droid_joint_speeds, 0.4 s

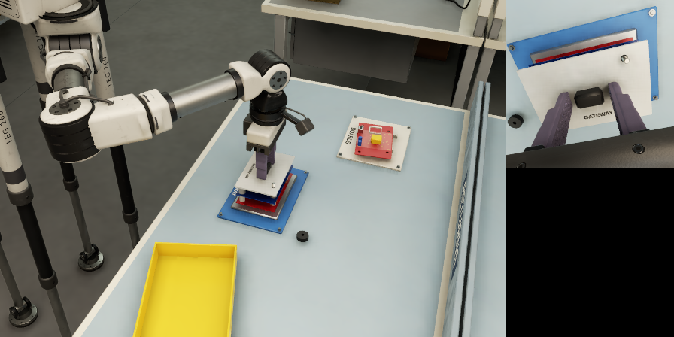R joints 46 95 -84 111 -83 94 50, 694 82 81, 0 0 -100, 28 -96 0, 43. Torso joints 618. Base. Camera 1214 -689 837, -45 63 -63, 81 59 1

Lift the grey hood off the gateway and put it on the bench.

[0.00, 0.00, 0.00, 0.00, 0.00, 0.00, 0.00, 0.82, 0.000, 0.000, 0.000, 0.000]
